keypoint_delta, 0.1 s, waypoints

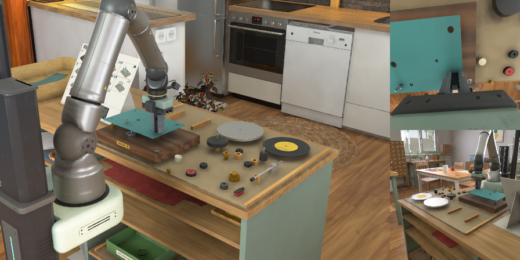R -127 679 1643, 0 100 0, 75 0 -66, 16. Base. Camera 784, 0 38 92, 100 -1 0

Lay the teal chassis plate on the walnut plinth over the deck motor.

R499512500508500494495500506 B500500500
